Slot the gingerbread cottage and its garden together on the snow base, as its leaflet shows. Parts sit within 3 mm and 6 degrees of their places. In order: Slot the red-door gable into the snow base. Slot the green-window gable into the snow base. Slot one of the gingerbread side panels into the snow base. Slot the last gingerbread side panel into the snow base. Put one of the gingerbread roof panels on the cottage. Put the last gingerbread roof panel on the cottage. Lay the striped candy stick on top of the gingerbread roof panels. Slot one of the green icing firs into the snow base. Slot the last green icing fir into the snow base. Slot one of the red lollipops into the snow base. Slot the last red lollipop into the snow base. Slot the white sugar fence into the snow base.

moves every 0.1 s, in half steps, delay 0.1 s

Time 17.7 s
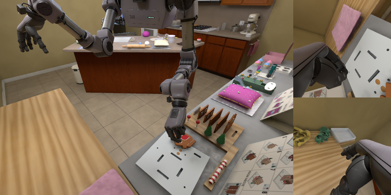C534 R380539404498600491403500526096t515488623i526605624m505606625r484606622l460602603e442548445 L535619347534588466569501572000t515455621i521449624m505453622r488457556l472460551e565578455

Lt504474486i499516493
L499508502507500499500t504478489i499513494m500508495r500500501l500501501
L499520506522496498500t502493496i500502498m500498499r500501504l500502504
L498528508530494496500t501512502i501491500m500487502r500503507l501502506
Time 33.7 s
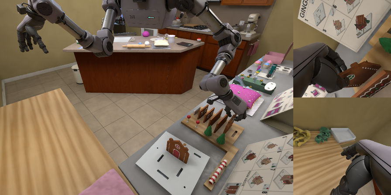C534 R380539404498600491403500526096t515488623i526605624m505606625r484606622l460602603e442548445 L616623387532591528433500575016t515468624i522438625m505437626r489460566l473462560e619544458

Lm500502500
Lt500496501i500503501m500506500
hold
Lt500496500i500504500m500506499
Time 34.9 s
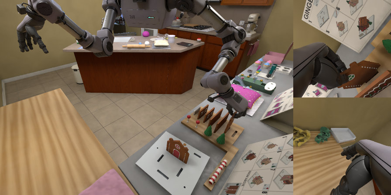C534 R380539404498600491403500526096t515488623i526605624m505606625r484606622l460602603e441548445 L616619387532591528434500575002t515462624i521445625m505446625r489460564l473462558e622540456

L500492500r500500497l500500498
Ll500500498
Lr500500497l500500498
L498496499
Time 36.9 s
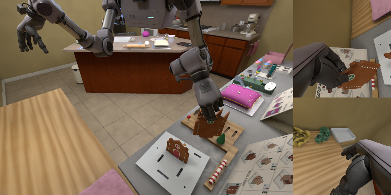C534 R380539404498600491403500526096t515488623i526605624m505606625r484606622l460602603e442548445 L559585346546588488519503598002t515462624i521445625m505446625r488458556l472460551e582572442

L409524445501538503500
L411536454501536503500
L411550458503536504500
L416558463504534502500
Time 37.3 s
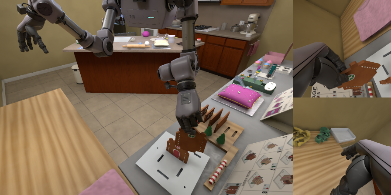C534 R380539404498600491403500526096t515488623i526605624m505606625r484606622l460602603e442548445 L539591334540589477545502589001t515462624i521445625m505446625r488458556l472460551e562576436

L423568469502532501500
L428578474502530501500
L443582483504526502500
L460576489502520501500
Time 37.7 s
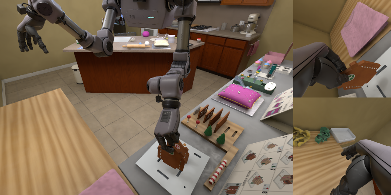C534 R380539404498600491403500526096t515488623i526605624m505606625r484606622l460602603e442548445 L522606327534590471564500577001t515462624i521445625m505446625r488458556l472460551e548576433

L480564496502512501500
L493546501501506503500
L502524501499502502500
hold
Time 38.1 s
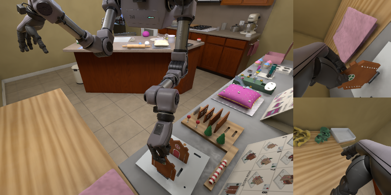C534 R380539404498600491403500526096t515488623i526605624m505606625r484606622l460602603e442548445 L517618326531590469571500571001t515462624i521445625m505446625r488458556l472460551e545575433

L502502501
hold
hold
hold
L502502501
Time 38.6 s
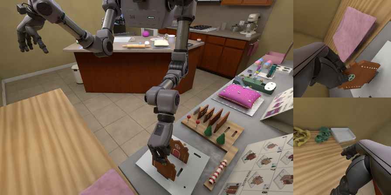C534 R380539404498600491403500526096t515488623i526605624m505606625r484606622l460602603e441548445 L517618326531590469570501571001t515462624i521445625m505446625r488458556l472460551e546576433

L502504501498502499500
L502506501
L500508500
L500510500
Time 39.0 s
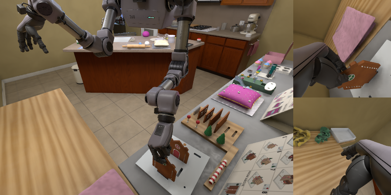C534 R380539404498600491403500526096t515488623i526605624m505606625r484606622l460602603e441548445 L518619326531590468571501570001t515462624i521445625m505446625r488458556l472460551e546576434

L500510500
hold
hold
Lt504466483i498519491r500499500l500499499
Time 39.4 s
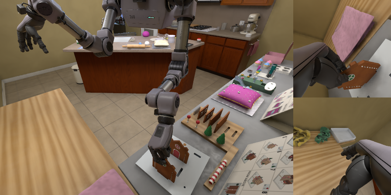C534 R380539404498600491403500526096t515488623i526605624m505606625r484606622l460602603e441548445 L518621326531590468571501570001t515462624i521445625m505446625r488458556l472460551e546576434

hold
L500500500
L500506500
L500510500
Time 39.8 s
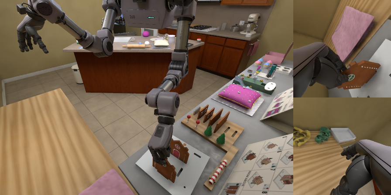C534 R380539404498600491403500526096t515488623i526605624m505606625r484606622l460602603e442548445 L518621326531590468571501570001t515462624i521445625m505446625r488457556l472459551e546576434

L500510500
L498506499t503474489i499514494m500513494
L498504499t501491497i500505498m500504498
L500502500t500501500i500499500m500499500
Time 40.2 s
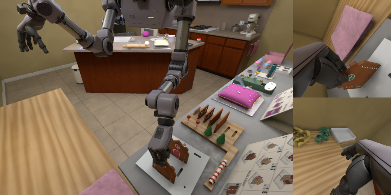C534 R380539404498600491403500526096t515488623i526605624m505606625r484606622l460602603e442548445 L518623326531590468571501570002t515462624i521445625m505446626r488457556l472459551e546576433

hold
Li500499500m500499500
Lt500500499i500499500
Lt500502500i500497500m500497500
Lt500506499i501493499m500493499r500501503l500501502
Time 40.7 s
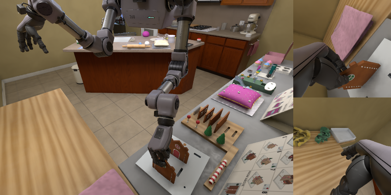C534 R380539404498600491403500526096t515488623i526605624m505606625r484606622l460602603e442548445 L518623326531590468571501570006t515464624i521442626m505444626r488457556l472459551e545576434

Lt500506500i501494500m500493499r500501505l501502505
Lt500504500i500497500m500496500r500501505l501502506
Lt500501500r500501506l501502506
Lr500501505l500501504
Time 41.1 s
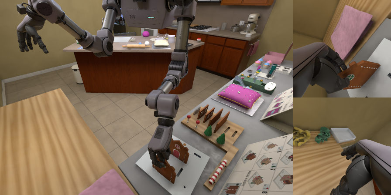C534 R380539404498600491403500526096t515488623i526605624m505606625r484606622l460602603e442548445 L518623326531590468571501570018t515470624i522437625m505437625r488458561l473462556e546576434

Lr500501504
Lt500499500l500500501
Lr500501501l500500501
L500496500
L500478500
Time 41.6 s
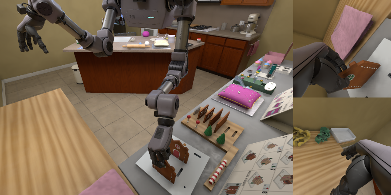C534 R380539404498600491403500526096t515488623i526605624m505606625r484606622l460602603e441548445 L518623326531590468571501570017t515469624i522437625m505437625r489460565l473462559e546576433

L503460504500498500500
L516446516501486503500
L535446531501474503500i500501500m500501500
L551460544501468503500t501497499i500502499m500502499
